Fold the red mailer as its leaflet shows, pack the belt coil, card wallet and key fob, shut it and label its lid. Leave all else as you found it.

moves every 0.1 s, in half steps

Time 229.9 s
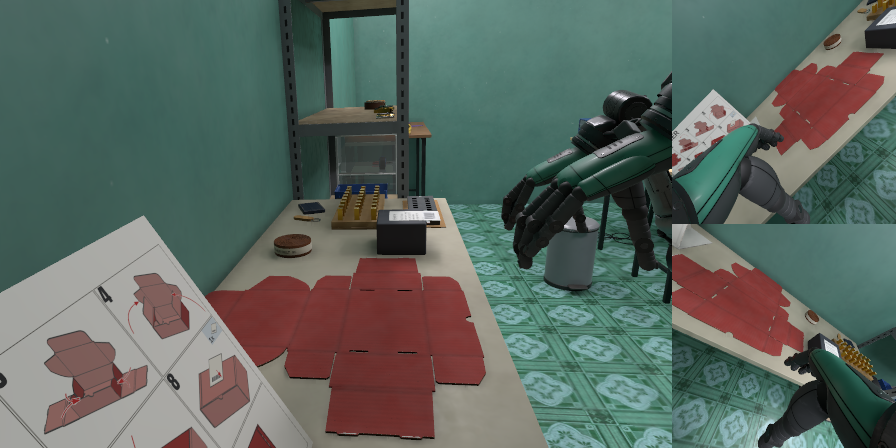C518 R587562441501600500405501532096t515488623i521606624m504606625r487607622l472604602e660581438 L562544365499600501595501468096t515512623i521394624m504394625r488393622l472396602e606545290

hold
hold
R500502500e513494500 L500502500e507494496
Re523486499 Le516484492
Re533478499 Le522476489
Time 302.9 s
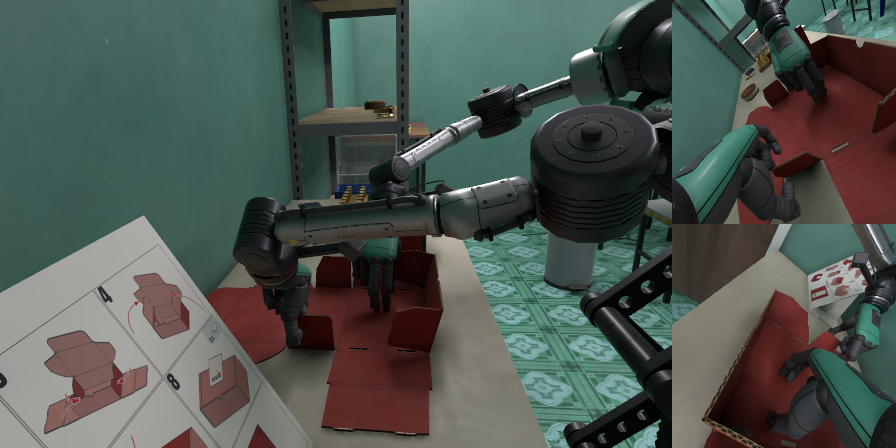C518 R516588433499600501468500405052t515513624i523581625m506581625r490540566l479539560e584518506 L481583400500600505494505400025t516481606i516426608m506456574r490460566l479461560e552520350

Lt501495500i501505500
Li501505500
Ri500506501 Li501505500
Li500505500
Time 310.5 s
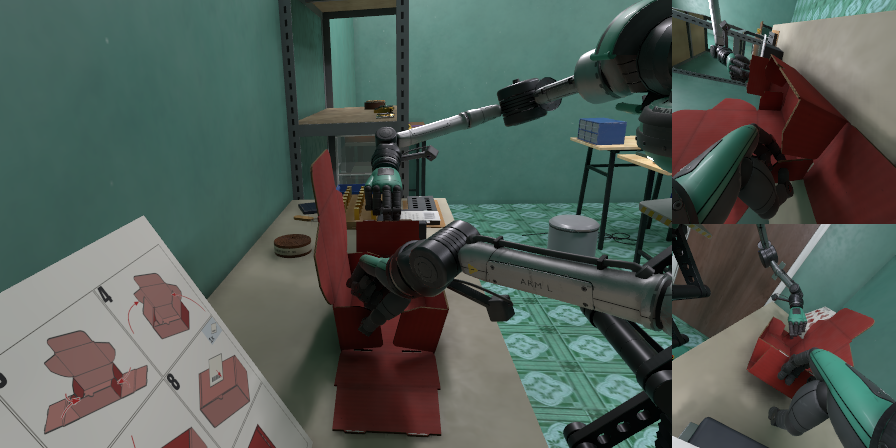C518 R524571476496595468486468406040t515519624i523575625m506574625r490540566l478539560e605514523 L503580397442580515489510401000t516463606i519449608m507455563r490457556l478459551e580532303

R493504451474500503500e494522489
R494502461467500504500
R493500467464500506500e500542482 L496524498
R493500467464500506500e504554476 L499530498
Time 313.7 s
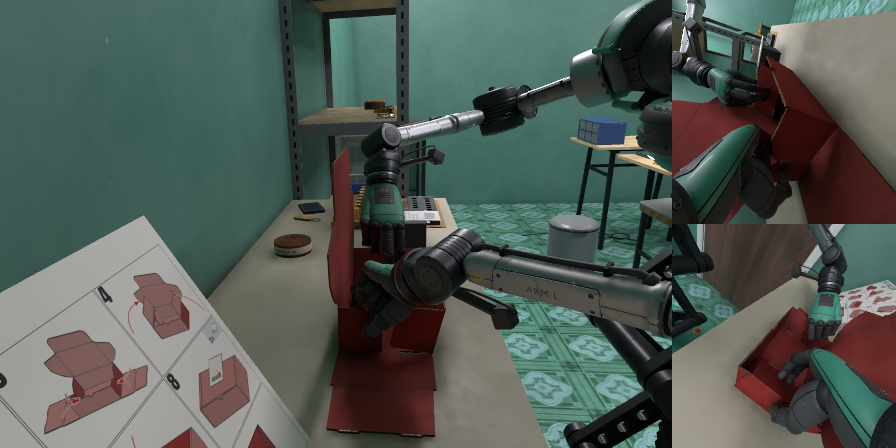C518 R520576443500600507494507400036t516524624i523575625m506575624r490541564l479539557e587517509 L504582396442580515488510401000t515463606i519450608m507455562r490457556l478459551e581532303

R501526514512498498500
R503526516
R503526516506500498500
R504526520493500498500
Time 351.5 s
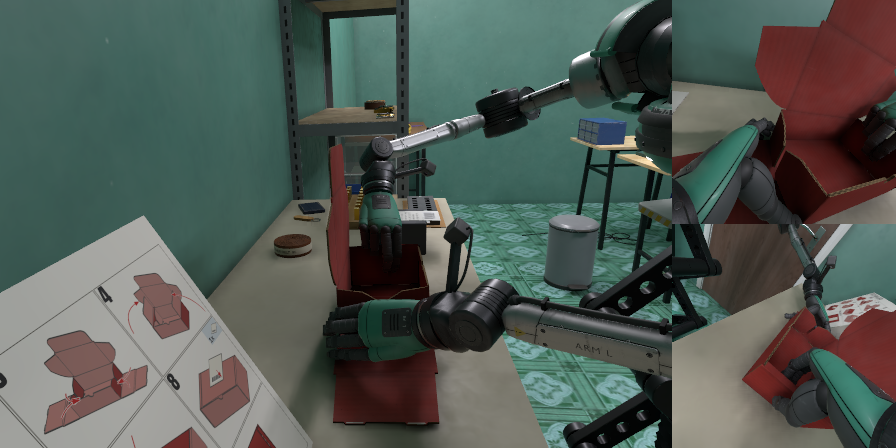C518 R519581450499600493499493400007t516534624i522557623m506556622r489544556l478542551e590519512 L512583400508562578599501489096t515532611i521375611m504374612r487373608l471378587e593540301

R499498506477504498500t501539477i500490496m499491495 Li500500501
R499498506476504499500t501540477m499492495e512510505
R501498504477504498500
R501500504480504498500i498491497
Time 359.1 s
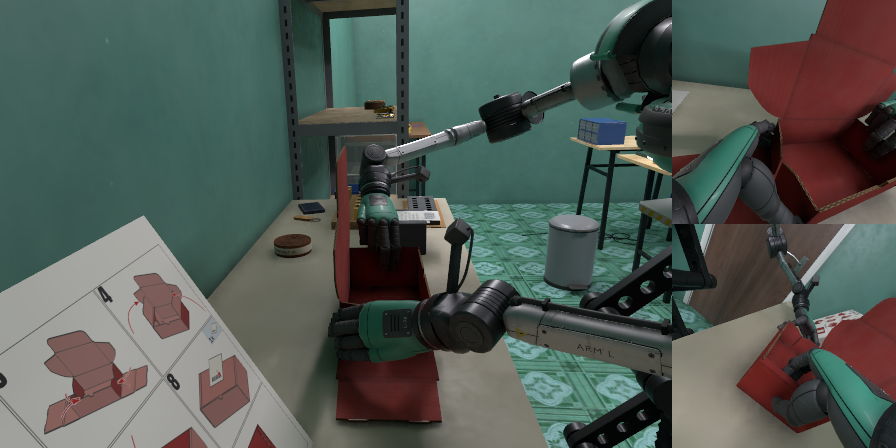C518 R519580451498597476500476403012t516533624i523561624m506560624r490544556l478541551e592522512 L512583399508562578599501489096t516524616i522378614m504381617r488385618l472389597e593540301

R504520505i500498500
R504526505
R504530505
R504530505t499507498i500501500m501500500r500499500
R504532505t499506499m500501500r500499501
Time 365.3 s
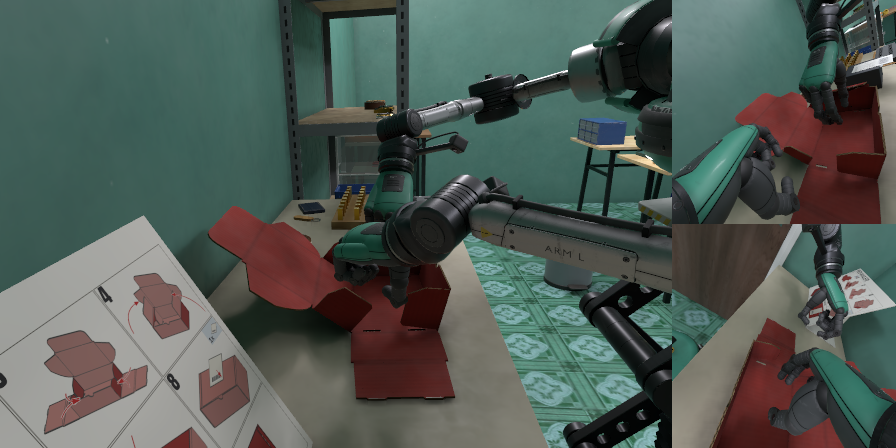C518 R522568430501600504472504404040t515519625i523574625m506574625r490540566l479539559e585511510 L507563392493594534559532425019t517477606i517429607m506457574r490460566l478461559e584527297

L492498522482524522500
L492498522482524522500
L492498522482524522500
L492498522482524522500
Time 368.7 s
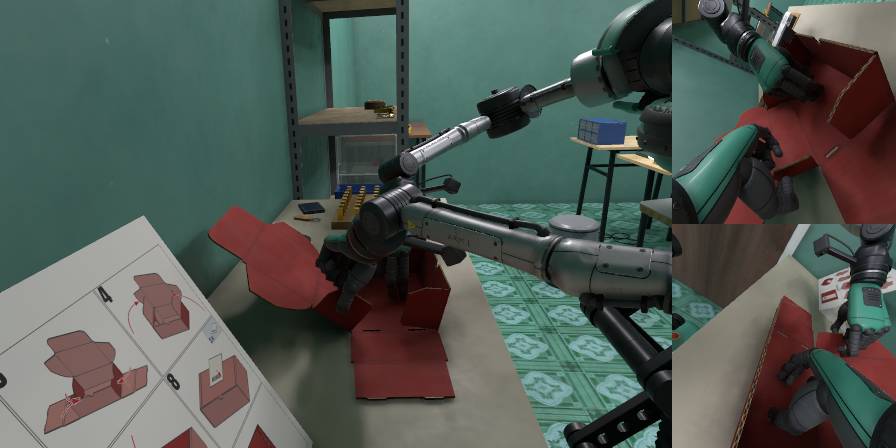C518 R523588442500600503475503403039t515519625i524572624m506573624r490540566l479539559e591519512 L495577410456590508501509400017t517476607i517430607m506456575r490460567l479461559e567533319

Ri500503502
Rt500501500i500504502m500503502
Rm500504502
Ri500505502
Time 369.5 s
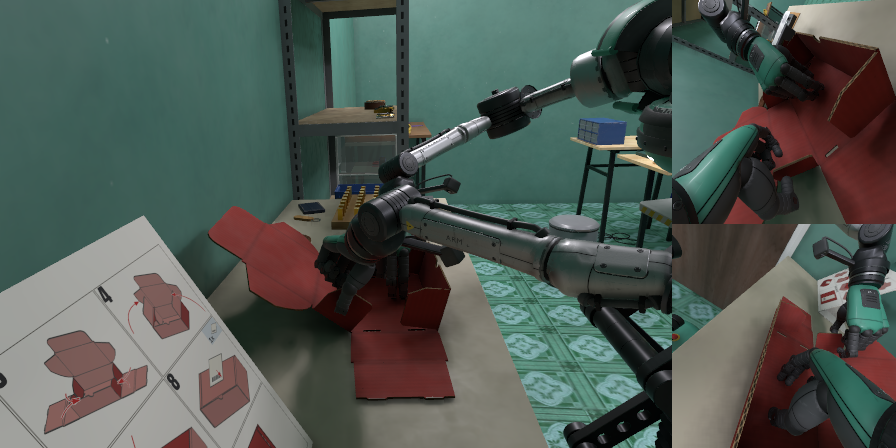C518 R523588442500600502475502403038t515519625i524572625m506573625r490540566l479539559e591519513 L494577410456590508501509400017t517476607i517430607m506456575r490460567l479461559e567533319

hold
R503526503
Ri500508502m500505502 Lt501495500i500505501
hold
Ri500509502 Li501505500
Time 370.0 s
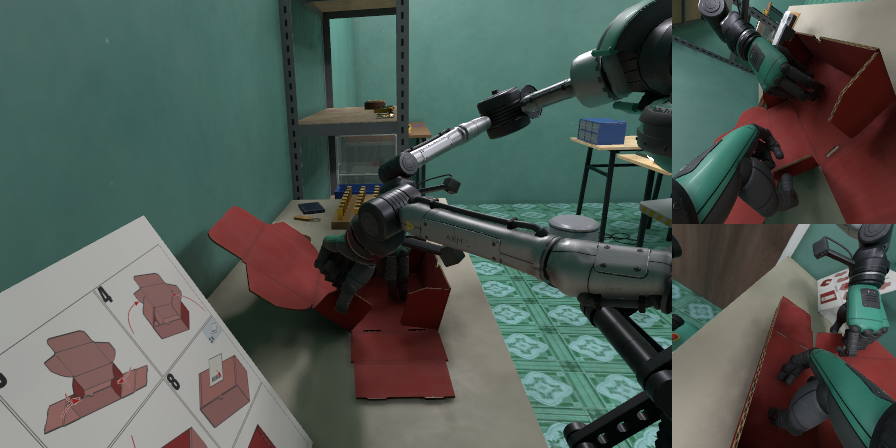C518 R523588442500600502475502403039t515519625i524572625m506574625r490540566l479539559e591519513 L495577410456590507501509400011t517472607i517434608m506456575r490460567l479461559e567533319

Rm500505502 Li501506500
Ri500510501 Lt500499500i501506500
Lt500498500i500505500
Ri500511501 Lt500497500i500506500
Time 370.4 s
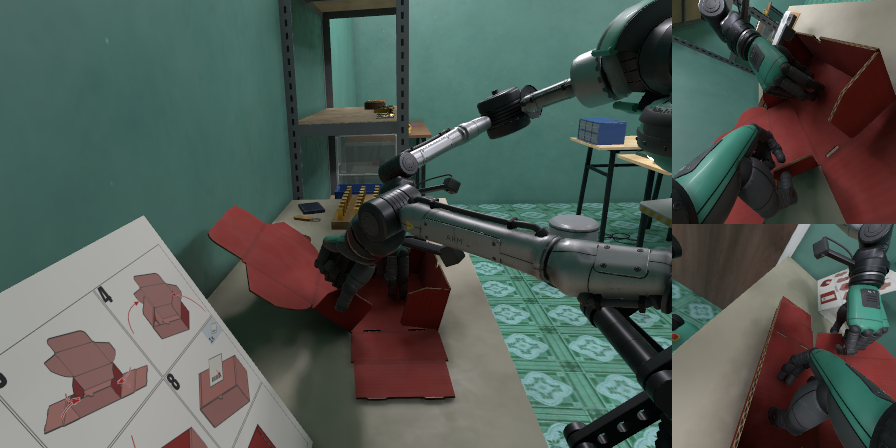C518 R523588442500600502475502403039t515519625i524572625m506574625r490540566l479539559e591519513 L495577410456590507501509400006t518469607i518441608m506456575r490460567l479461559e567533319

Lt500496500i501506500
Rm500505502 Lt500496500i501506500
Ri500512501 Lt500496500i501505499
Lt500501499i500501499r500500499
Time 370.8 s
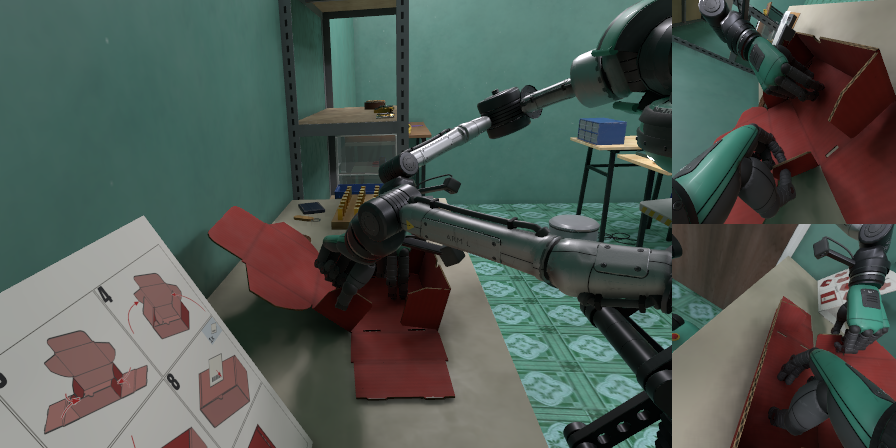C518 R523588442500600502475502403039t515519625i524573625m506574625r490540566l479539559e591519513 L495577410456590507501509400000t517466607i519448608m506456575r490460567l479461559e567533319

Lt500498498i500502498m500500499l500500499
Ri500513501m500505502 L498502501500498500500t501494496i501505496m500500497r500500497l500500498
L501500502500498503500t501490495i502509495r500500497l500500497
L508500501m500500497r500500497l501500497
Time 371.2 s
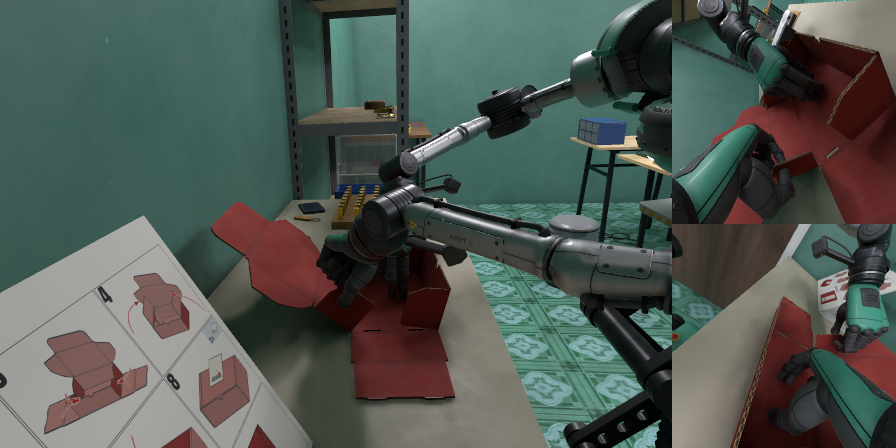C518 R523588442500600502475502403039t515519625i523573625m506575625r490540566l479539559e591519513 L495577410455589507501509400000t518465606i520450606m506456572r490460563l479461557e567533318

L513500500501500504500t501491496m500500497r500500497
Ri501513501 L519502498501500507500t500493497i501506497m500500497r500500497l501499498
L524504498499500508500t500496498i501504498m500500497r500500497l500500498
Ri501514501 L530506499499500508500t500495498i501505498m500500497r500500497l500500498
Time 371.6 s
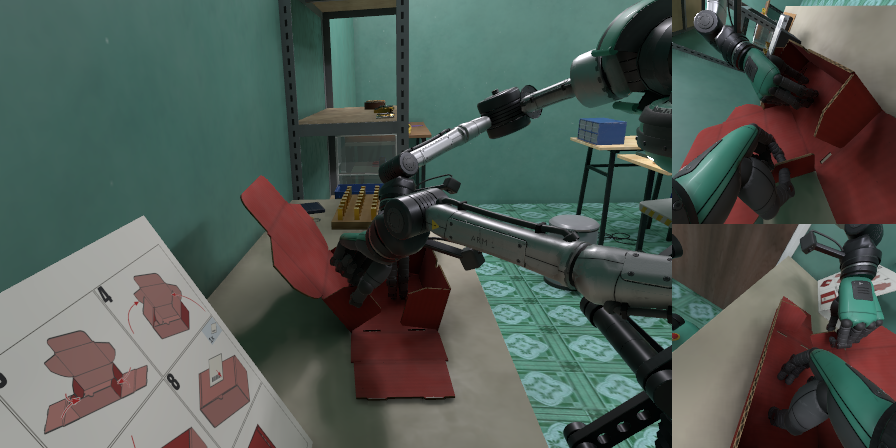C518 R523588442500600502475502403040t515519625i524573625m506575625r490540566l479539559e591519513 L500577410450586507501509400000t517464606i520450607m506456568r490460560l479461554e570534315

L530510499500500510500t501496498i501504498m500500497l500500498
L527514498500500510500m500500497r500499498l500499498
Rm500504502 L527516498499500508500t501495498i501505497m500500497r500499498
L523518499501500507500t501494497i501506496m500500497l500499499
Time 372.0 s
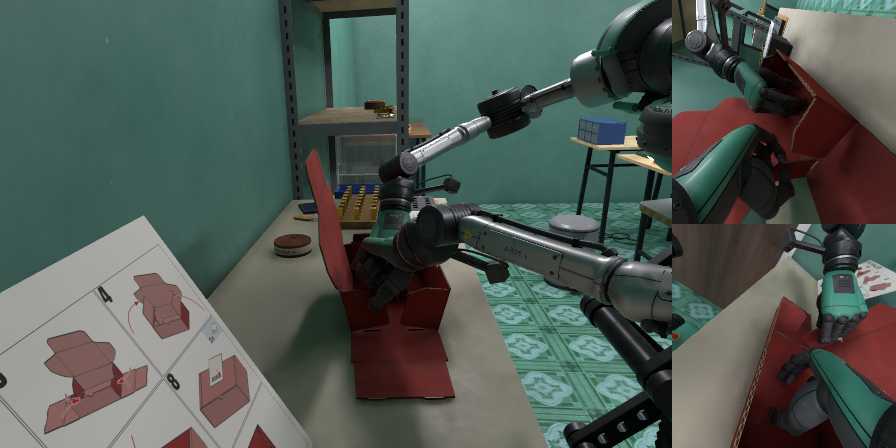C518 R523588442500600502475502403040t515519625i524573625m506575625r490540566l479539559e591519513 L507579410443582507500509400000t517464606i521450607m506456565r491459557l479460552e575536311

Ri500515501 L517516499501500507500t501493497i500507496m500499498r499499499l500499499
L510512500t501492496i499507495
Lt502491495i498508494r500499499l500499499
Lt503490495i499509493r500498499
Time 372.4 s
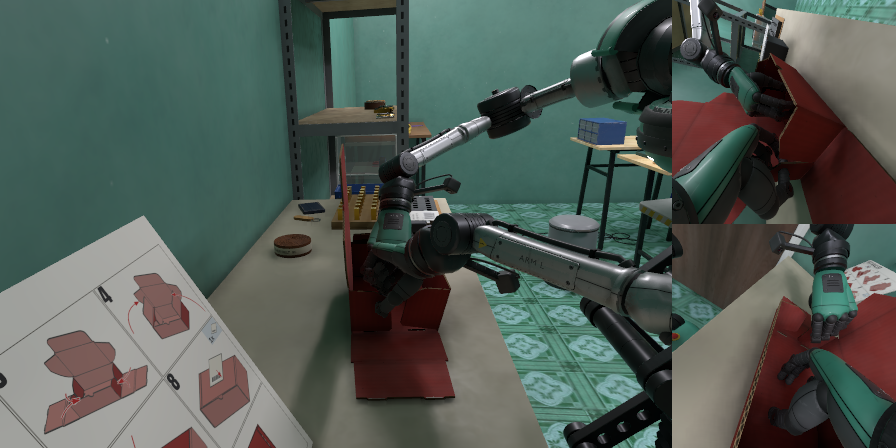C518 R523588442500600502475502403040t515519625i524573625m506575625r490540566l479539559e591519513 L509581410441580508500510400000t516464606i521450607m506455563r490459557l478459551e578538310

Rm500503502
Ri501516501
hold
R501522502 Lt505484490i504514488l500500501
R501514502 L494500499t505478485i505520482
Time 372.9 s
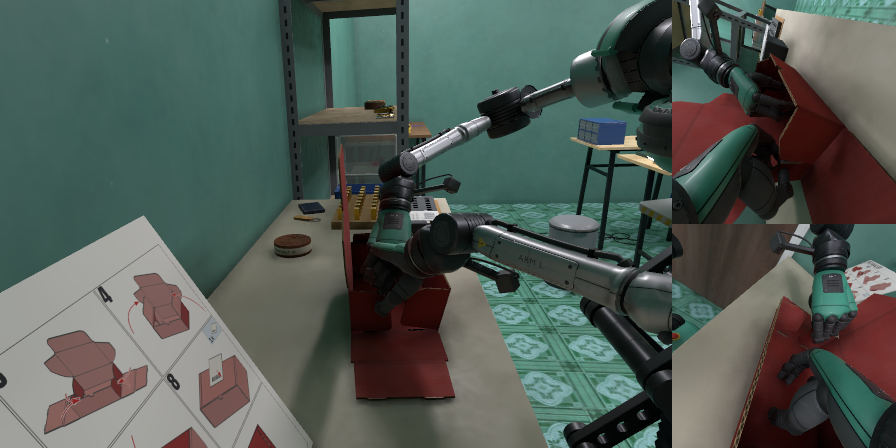C518 R523588442500600502475502403041t515519625i524576626m506576626r490540566l479539559e591519513 L509581410441581508500509400000t516464606i519450607m506455563r490457556l478458551e578537310

R502510496 L493500495t506479486i505519483
R499510486506502498500m500502502 L491500486500502500500t505483490i504516487m500500499r500499499l500500499
R497510474504504499500i500507500m500502501e483496486 L490502475500504500500t504487493i503512491m500500498l500499498
R496512464503506497500i500504500 L486502465500504500500t504486492i503513489m500500499l500499499
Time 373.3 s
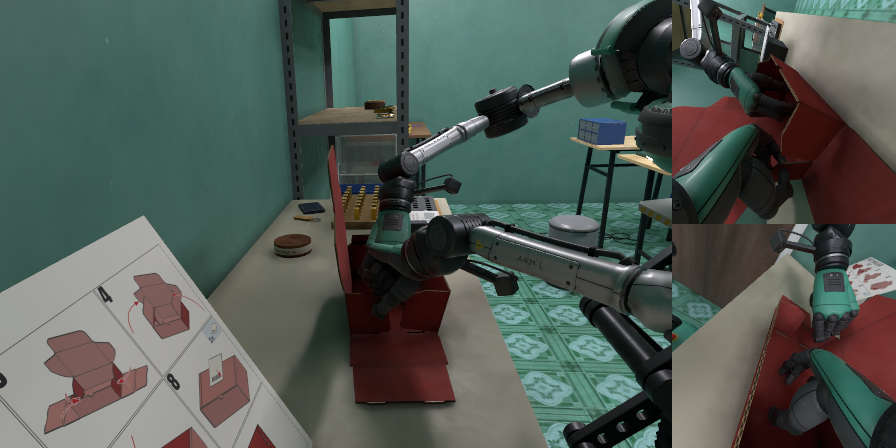C518 R522588439500600503473503404045t515519625i524584626m506574626r490540566l479539559e590518512 L507580407442581509498510400000t516464606i519450607m506455562r490456555l478458550e578536308

R496512457503506497500i500501500 L483502460500504500500t505484491i504515488l501500500
R497510456503506497500i500499500 L481504458500506500500t505481489i504517486m500500501
R497510458502506499500i500499500m500503501 L484504461500506500500t506479487i505519484r500501500
R498510466503504500500i500498500 L485504466500504500500t506477485i505520482
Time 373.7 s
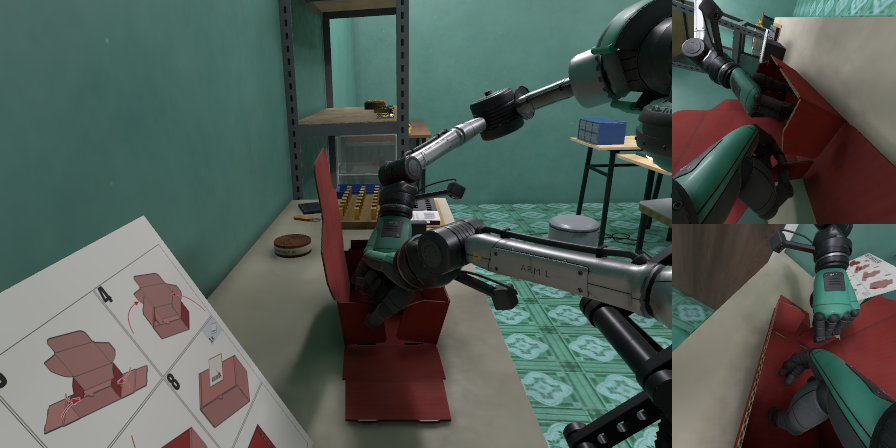C518 R521588430501600503469503405043t515519625i524581626m506574626r490540566l479539559e586519508 L505580399442581512494510401000t516464606i519450607m506455562r490457555l478458550e578530304

R500510474504504499500i500497500 L488506473500504500500
R500510484503502497500i500496500 L492506484
R499494493i501495500 L492506491
R499466498502498499500i501495500m501503500
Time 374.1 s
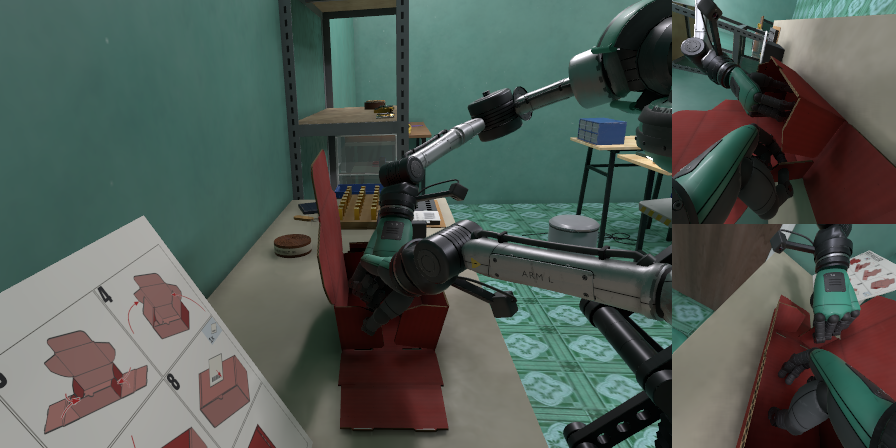C518 R521587428501600503467504406042t515519625i524578626m506576626r490540566l479539559e584519506 L504580397442581513492510401000t516464606i520450607m506455562r490457555l478458550e578529302

R494430499e493466511
R497404503502496499500m500498499 L497504497
R497394505502496499500i499499500
R496392508500496500500
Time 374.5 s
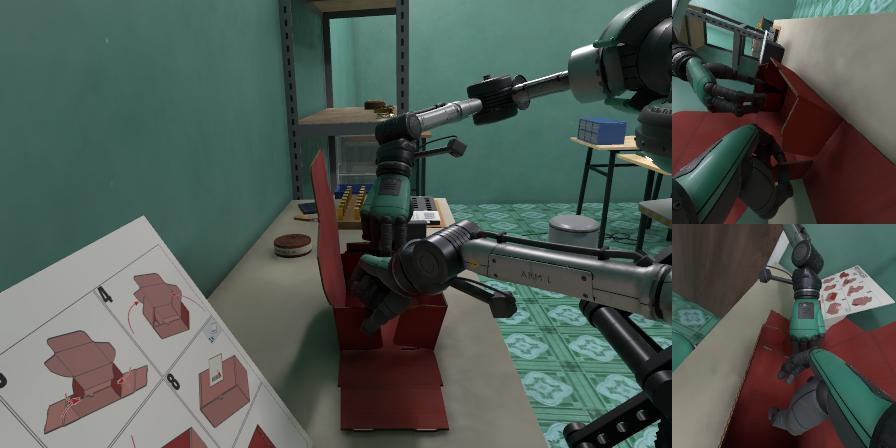C518 R520566428501600504470504405040t515519625i524574626m506575626r490540566l479539559e584511509 L503580396442581513492510401000t516463606i520450607m506455562r490457555l478458550e578529302

R499410527493494501500
R503438560481490502500
R504476587473486504500e560506551
R506506599467486507500e568518548
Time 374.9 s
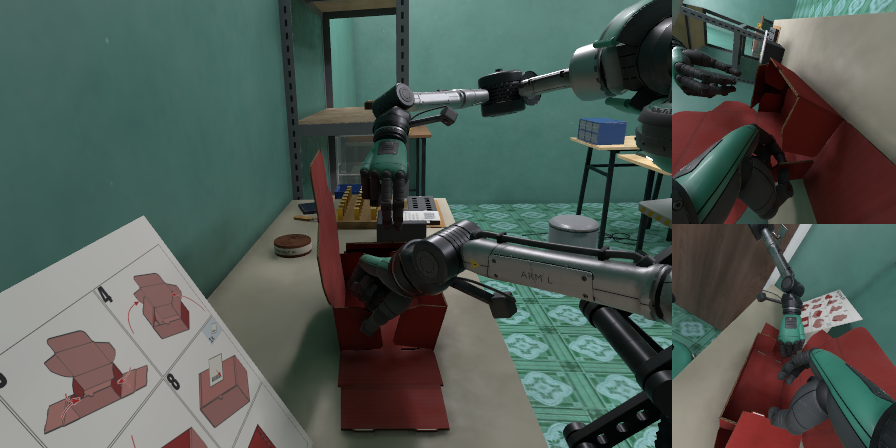C518 R521555441497599489478489403040t515519625i523574626m506575626r490540566l479539559e591509516 L503580396442581513492510401000t516464606i520450607m506455562r490457555l478458550e578528302

R505524597465488505500e560526536
R502528591468488505500e547526523
R500520567478490505500
R500510531
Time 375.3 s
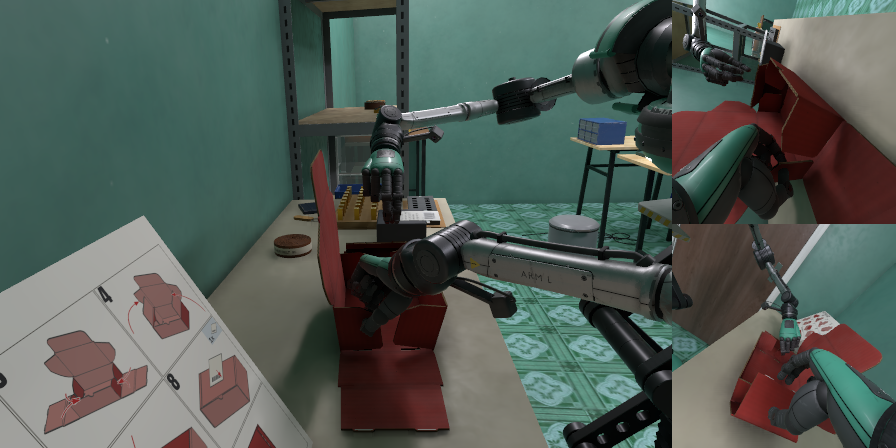C518 R522559458495595469486469406040t515519625i523574626m506575626r490540566l479539559e602513522 L503580396442581513492510401000t516464606i520450607m506455562r490457555l478458550e578529302

R501504507497500500500 Lt507477485i506521481
hold
hold
hold
R493510511487496500500
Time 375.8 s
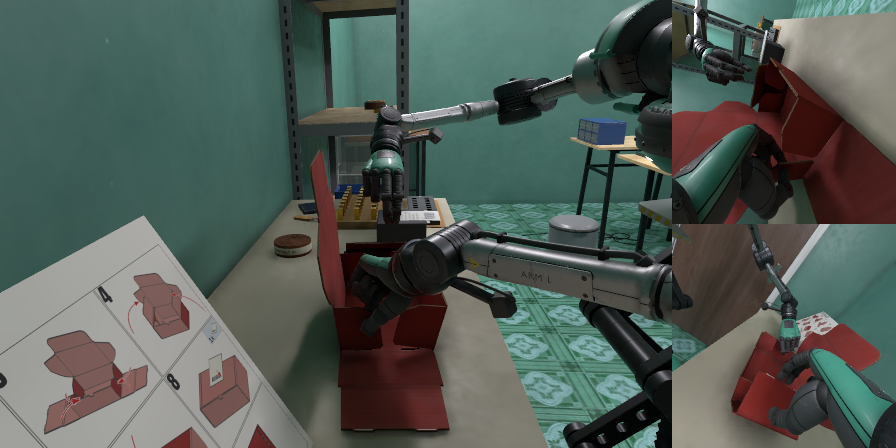C518 R522559458495595469486468406040t515519625i523574626m506575626r490540566l479539559e603514522 L503580396442581513492510401000t516464606i519450607m506455562r490457555l478458550e578529302

R487520521474494500500
R483528530468492503500
R483530530464492504500
R486538524463496505500
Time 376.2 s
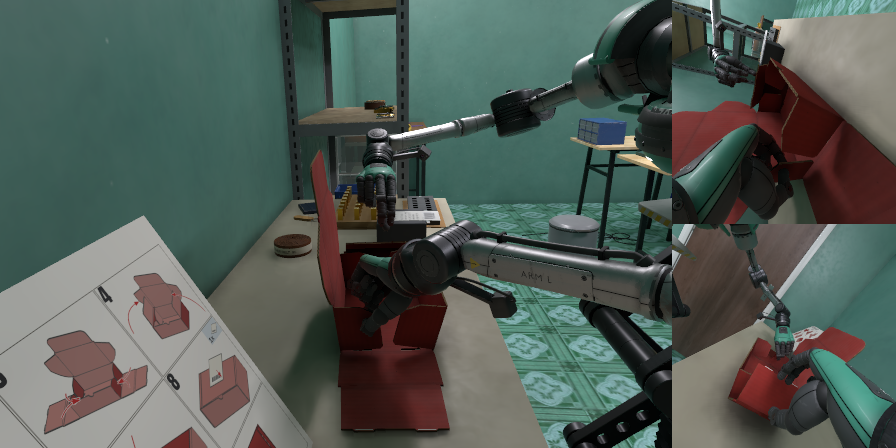C518 R519564463495585448492448415040t515519625i523574626m506575626r490540566l479539559e600521518 L503580396442581513492510401000t516464606i519450607m506455562r490457555l478458550e578529302

R491546518464498504500
R495544507471498503500e484552456
R498534494478498502500e489546458
R499520480e497534471
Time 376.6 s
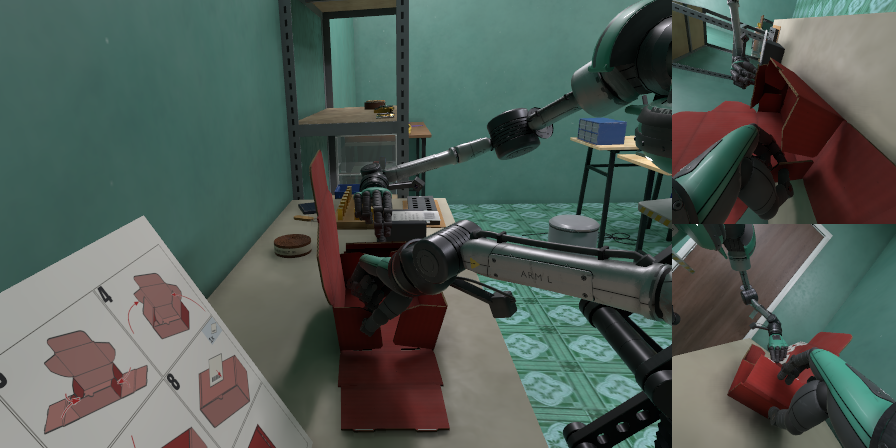C518 R518572463494571430494430429040t515519625i523574626m506575626r490540566l479539559e597531510 L503580396442581513492510401000t516464606i519450607m506455562r490457555l478458550e578529302

R499508470497500500500e504524483 L499506498
R498500463 L502510499
R497494461497500500500 L503516497
R498490460 L503520497
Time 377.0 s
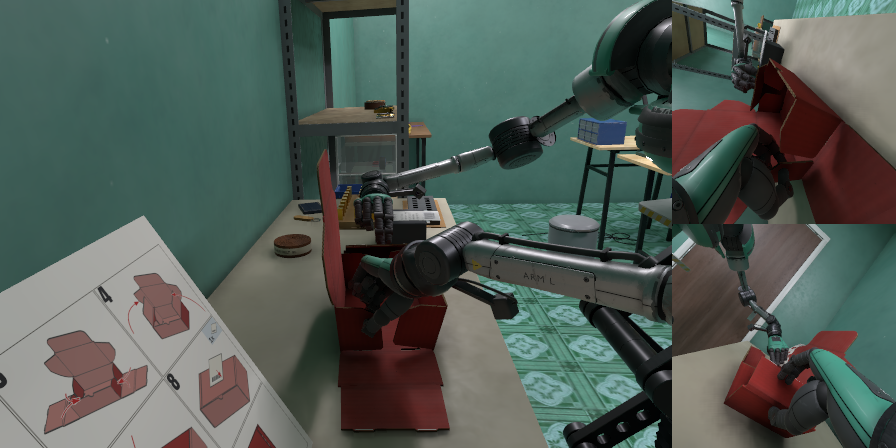C518 R518573456494570429495428430040t515519625i523574626m506575626r490540566l479539559e597535507 L504580396442580513492510401000t516464606i519450607m506455562r490457555l478458550e579529301

R498488460 L503522497
R496490464506500501500 L504518499
R497494468513500500500 L510514500
R498500476524502498500
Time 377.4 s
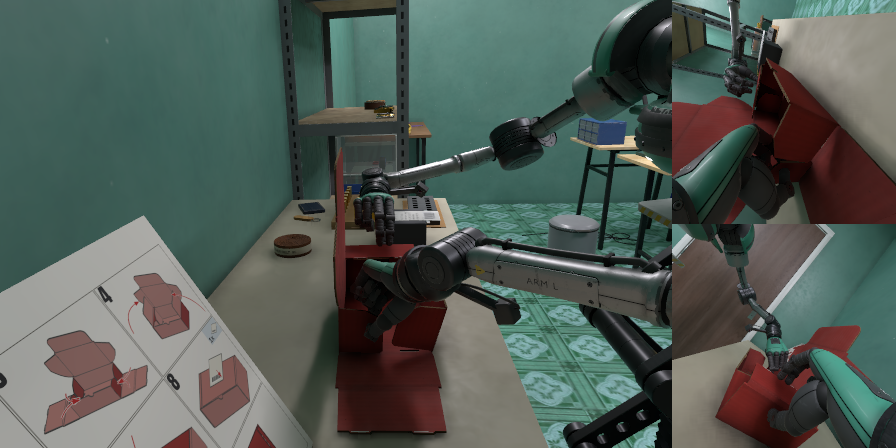C518 R517571449494573432495431427043t515517625i523574626m506575626r490540566l479539559e598535507 L504582396441580513492510401000t517464606i519450607m506455562r490457555l478458550e579529301

R499504480532502497500 L510514500
R499504486534500498500t500504500
R499504486536498496500t500505499e487468513
R498506488536500496500t500505499
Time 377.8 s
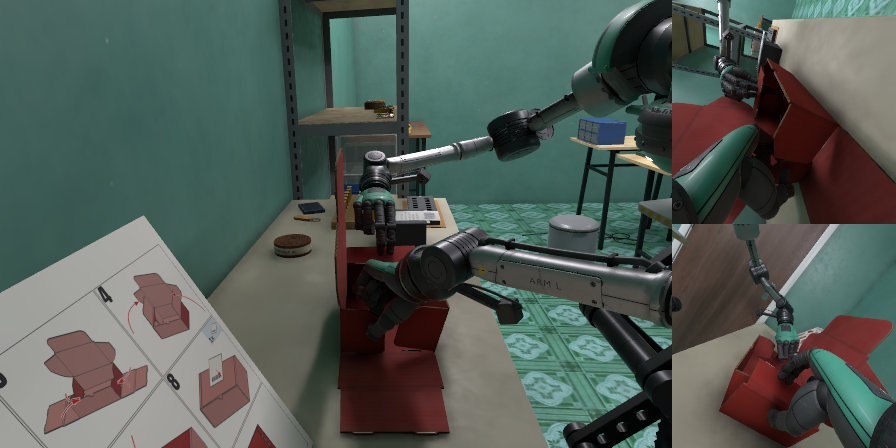C518 R517572447496586449493449414043t515516625i523574626m506575626r490540566l479539559e596530510 L505582396441580513492510401000t517464606i519450607m506455562r490457555l478458550e580529301

R500510490534500498500t500506499 Lt506477486i506521480
R500518490533494499500t500506499m500499500
R501524492532490497500
R502524496522492498500i500498499 L506514501
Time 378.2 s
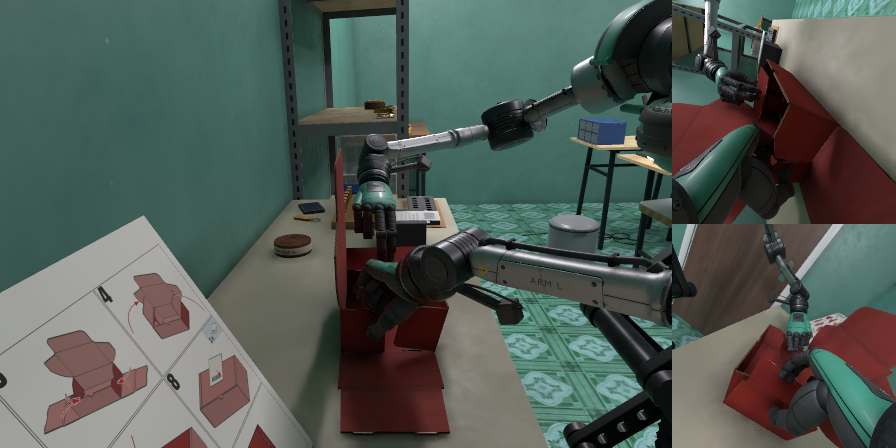C518 R517572445498596472496472404041t515520624i523576626m506577625r490540566l479539559e592525510 L505582396441580513492510401000t517464606i519450607m506455562r490457555l478458550e579529301

R504526502512496498500t500504499i500496499m500499500
Rt500508499i500494499m500496500r500500498l500500498
Rt501514498i500490499m500493500r500500497
Rt501522495i499486498m500489498r500500497l501500497
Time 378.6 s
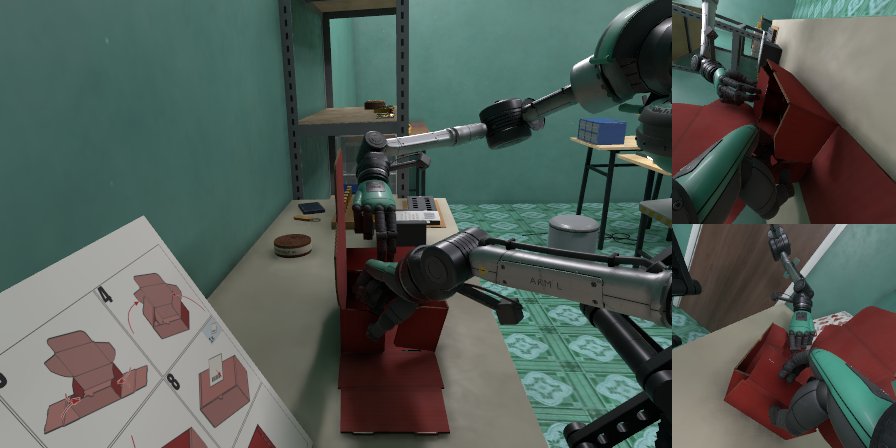C518 R517572445498597475497475403040t516521624i523577625m506577624r490540564l479539558e592525510 L505582396441580513492510401000t517464606i519450607m506455562r490457555l478458550e579529301

Rt501521495r500500497
Rt501518495i499487498m500490498r500500497l501501498
Rt501514497i500489499m500491499r500500497l500500498
Rt501511498i500490499m500493500r500500497l500500498 Lt505479488i505519482
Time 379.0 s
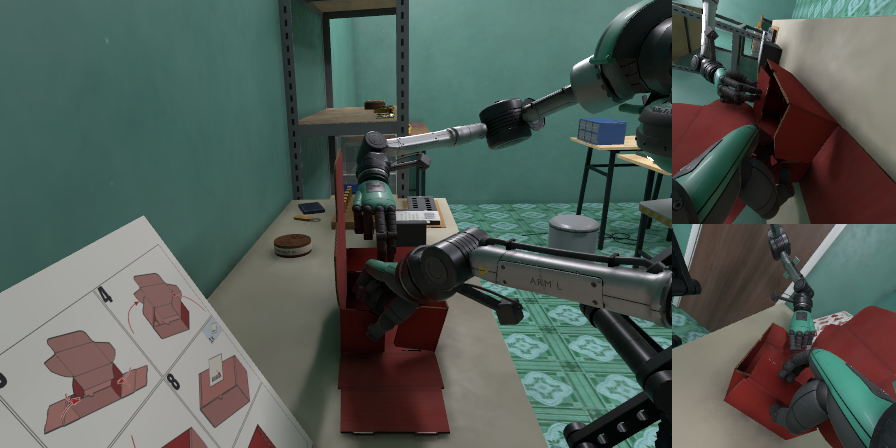C518 R517573445498597475497475403039t516523624i523577625m506577624r490540561l479540555e592525510 L505582396441580513492510401000t517464606i519450607m506455562r490457555l478458550e579529301

R504520502t500510498l500500498 L506510501t502490496i502510493
R507516499t500508499i500491499m500494500r500501497l500501498 L506506501t500501500i500501500
R506510498503500497500t500507499i500492499l500501498 L504502502i500499500
R506506498t501504499i500494499m500495499 L503496500t501502500i500498500
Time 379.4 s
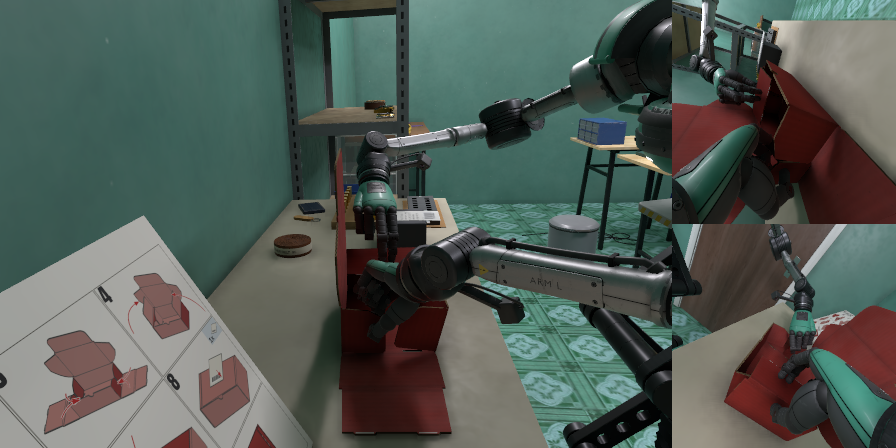C518 R517573444499597475497475403037t514524624i524575625m506577625r490541558l479540552e592525510 L505582396442581512492510401000t517465606i519450608m506455562r490457555l478458550e580529301

R507504499502500499500t501502500i500496500m500497500r499501499l500501499 L513474500t501502500i500497500
Rt501501500i500498500m500499500r499502500l500501500 L528448500t500505501i499496500
R503504500t501500500r500501501l500500501 L537432498502498499500t500509500i498488500m500501505r500502504l501502502
Rt501499500i500499500r500500503l501499502 L540428495505494493500t499508501i498488500m500502507r500501503l501502505
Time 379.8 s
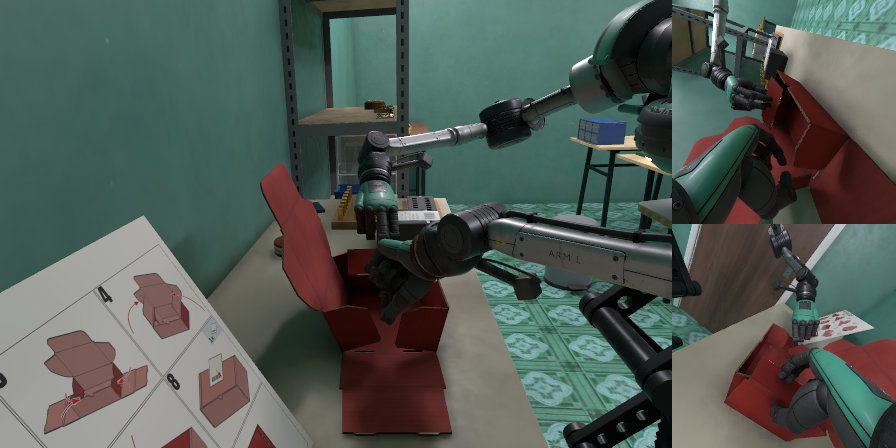C518 R518572444499597476496476403037t514522624i524574625m506576625r490542557l478541552e592525510 L511572396442581512493510401006t517470607i519443608m506455564r490458556l478459551e582526297

Rm500501500r500499503l501499503 L528448493511486485500t500503499m500502507r500502507
Rt501501500i500498500m500499500r500499503l501499503 L511478491516480479500t500498500m500500506r500501504l500501506
Rr500499503l500499503 L502496490519478476500m500500505
Rt500501500m500499500 L498498488521478478500r500500502l500500504
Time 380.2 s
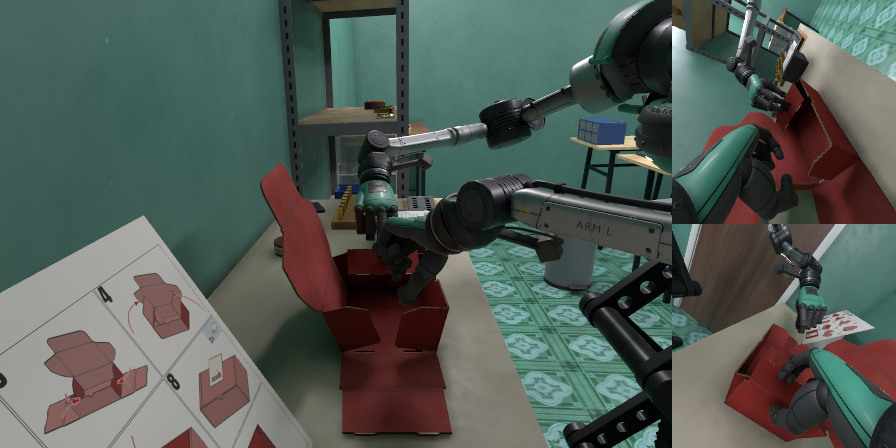C518 R518572444499597476496476403038t515522624i524574626m506576625r490541561l479540555e592525510 L515566394451586514505519402012t517473607i517435608m507457572r490459562l479461557e585523294

Rr500500502l500500502 L500498490521478478500l500500502
L500498490519478476500r500500502
Rr500500501 L501500489519478476500r500500502
Ri500499500 L500498487519478476500e510490490
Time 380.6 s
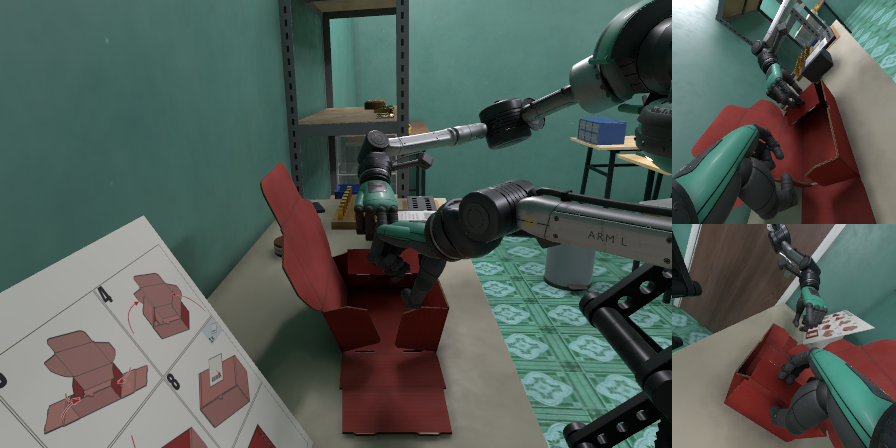C518 R518572444499597476496476403038t515521624i524573626m506575625r490541563l478540558e592525510 L515565392465591521528532409011t517472607i517435608m507457574r490460565l478461560e587523292

Rr500500501 L501500489519478476500
Rt501500500 L500498490519476476500r500500501
L500500487519476476500
Rl500500501 L500498487521478478500
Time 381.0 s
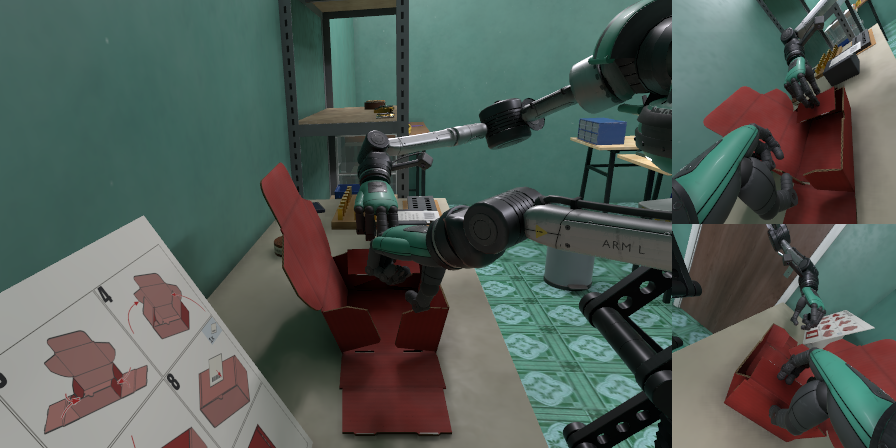C518 R518572444499597476496476403038t515521624i524573626m506575625r490541564l479540558e592525510 L516565389477593530549537421011t517472607i517435608m507457574r490460566l478461560e590521290

L500500487519478476500
L500500487519478476500
L501500489519478476500
L501500489519478476500
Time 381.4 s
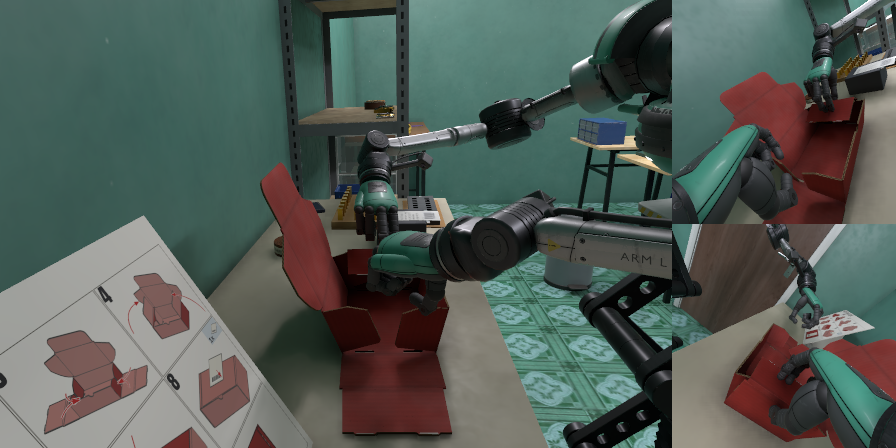C518 R518572444499597476496476403038t515521624i524573626m506575625r490541564l478540559e592525510 L516565387488591541568537437011t517472607i517435608m507457574r490460566l478461560e592521288

L501500489519478476500
L503502487519476476500
L500500487521476478500
L501500489519478476500
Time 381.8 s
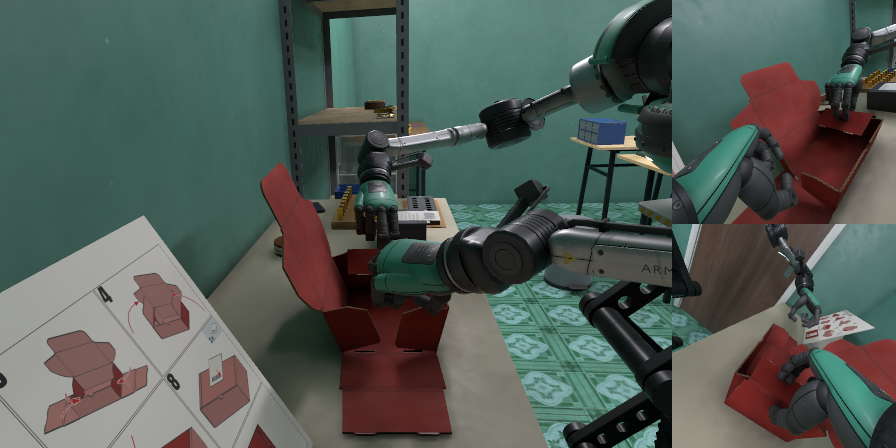C518 R518572444499597476496476403038t515521624i524573626m506575625r490541564l478540559e592525510 L517565385496585553583532455011t517472607i517435608m507457574r490460566l478461560e595520287

L503502487519478476500
L503502487519478476500
L503500487518478478500
L503500487519478476500
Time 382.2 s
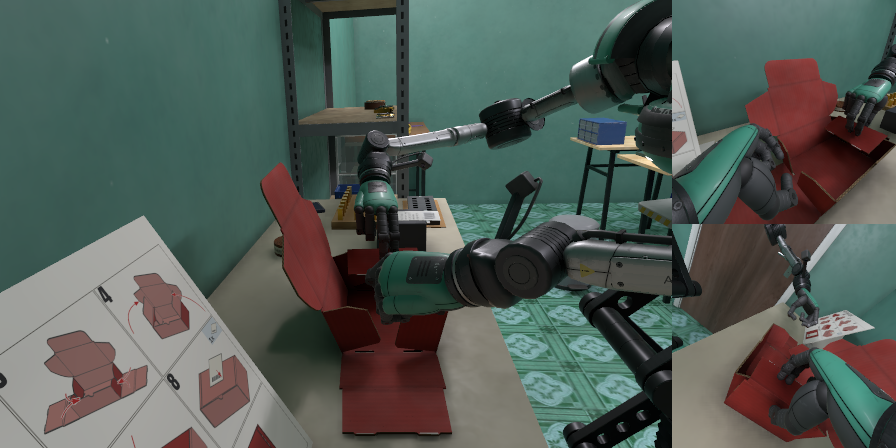C518 R518572444499597476496476403038t515521624i524573626m506575625r490541564l478540559e592525510 L518565383501577564594521473011t517472607i517435608m507457574r490460566l478461560e598519285

L503502487519476476500
L503502487519476476500
L502502490519478479500
L502502490519480479500
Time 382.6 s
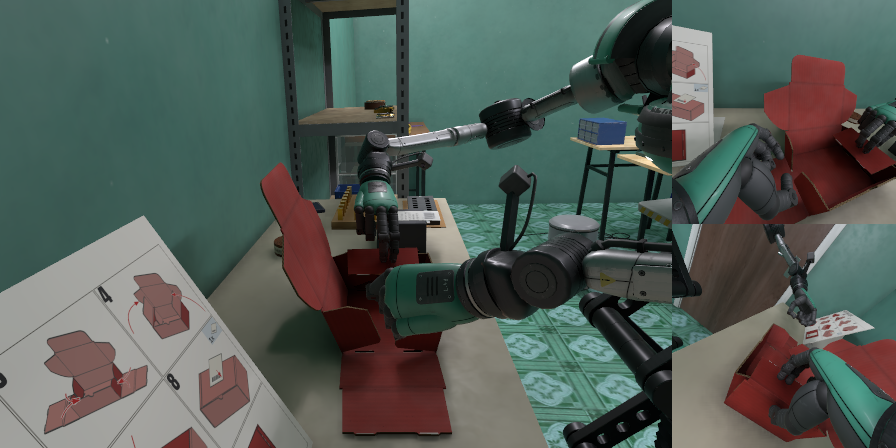C518 R518572444499597476496476403038t515521624i524573626m506575625r490541564l478540559e592525510 L518565381501566575599507492011t517472607i517435608m507457574r490460566l478461560e601519284

L502500493513486484500
hold
L500500500
hold
hold
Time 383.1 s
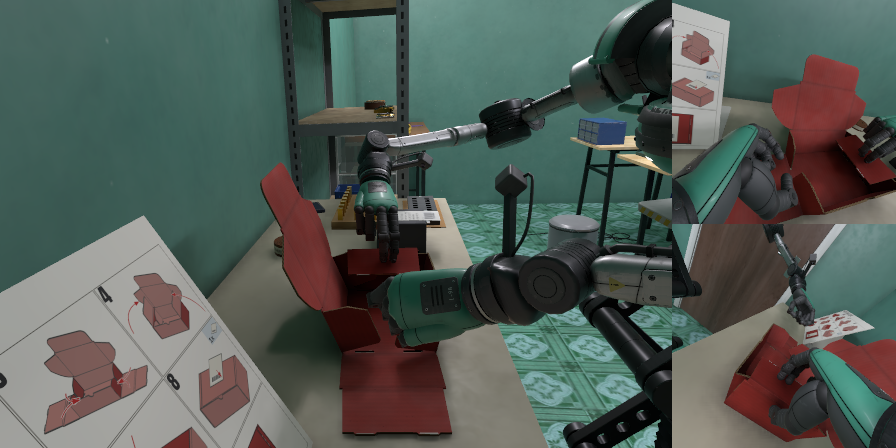C518 R518572444499597476496476403038t515521624i524573626m506575625r490541564l478540559e592525510 L518565380501562579600500498011t517472607i517435608m507457574r490460566l478461560e602519284

hold
hold
L503500500
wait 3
Li500499500
Lt500507507i499489505m499497507r500500502
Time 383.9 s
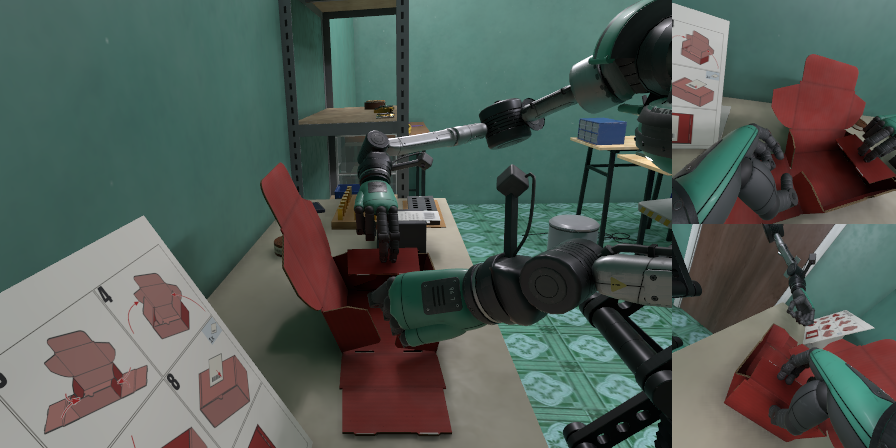C518 R518572444499597476496476403038t515521624i524573626m506575625r490541564l478540559e592525510 L519565380501562579600500498012t517472607i517434608m506457574r490460566l478461560e602519284

Lt500527515i497467508m498482529r499496520l501503508
Lt499549509i502448502m497446540r497470544l498489534
Lt496552495i502455496m498425526r493427540l493450544
Lt497537487i504472492m500432504r495418516l490419519
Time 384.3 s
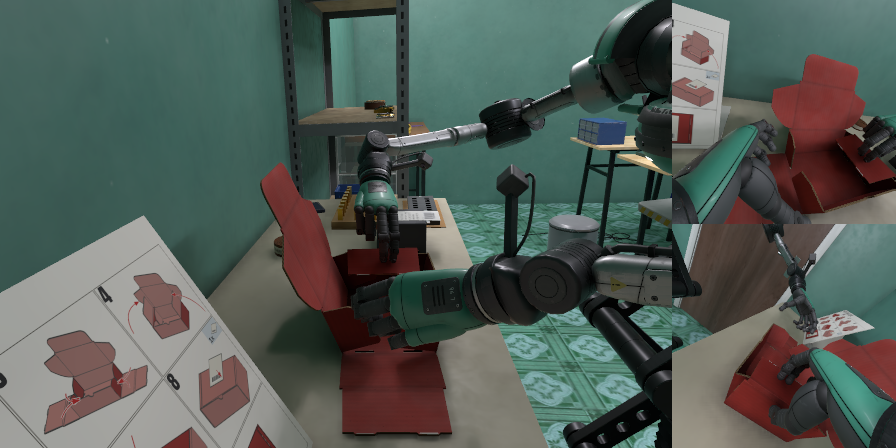C518 R518572444499597476496476403038t515521624i524573626m506575625r490541564l478540559e592525510 L519565380501562579600500498096t515525616i518380612m503394616r485411616l474433605e602519284

Lt497517489i504486494m501462492r501442495l492430492
Lt501506494r503481493l498466482
Lt501502496r503492495l501490490
Li504500502m500506507r498502504l500494493
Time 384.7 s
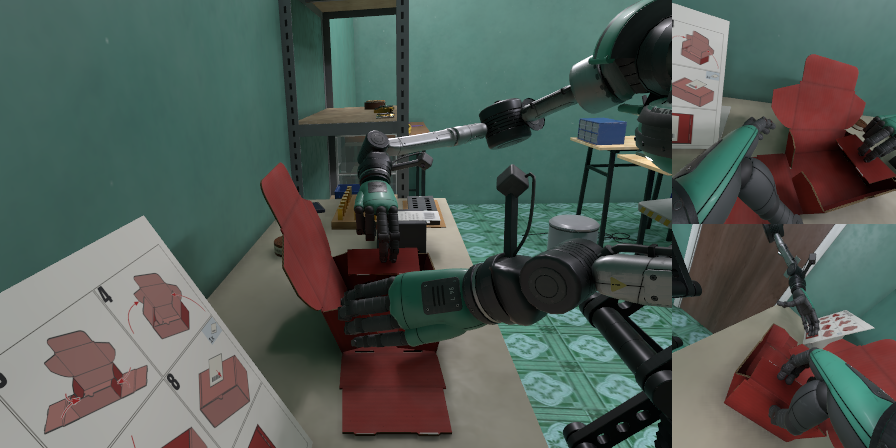C518 R518572444499597476496476403038t515521624i524573626m506575625r490541564l478540559e592525510 L519565380501562579600500498096t515536607i521370607m504370608r487374607l470381591e602519284

Li505491493m500503506r496497500
Li504490492m500501504r497496500
Li502490491m500495500r498493496
Li501494495m500494499r499494497
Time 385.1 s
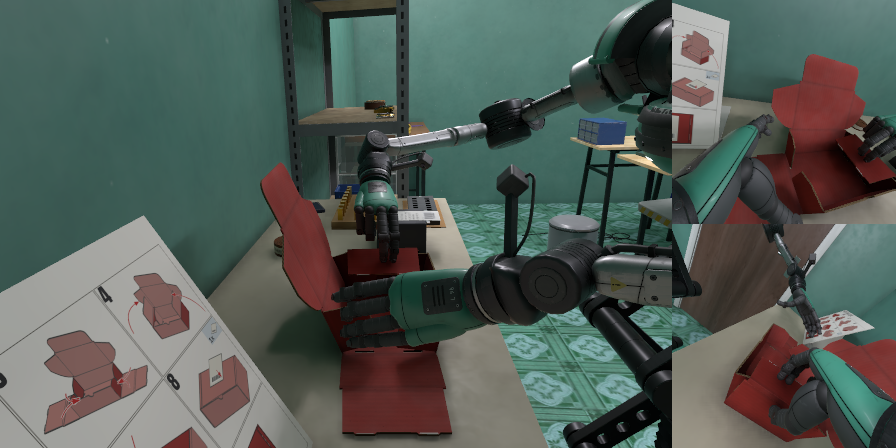C518 R518572444499597476496476403038t515521624i524573626m506575625r490541564l478540559e592525510 L519565380501562579600500498096t515536606i526359599m504370614r483367606l469376584e602519284

Li501497497m500494499r499494497
Lm500494499r500495497
Lm500494498r500495497
Lm500494498r500495496
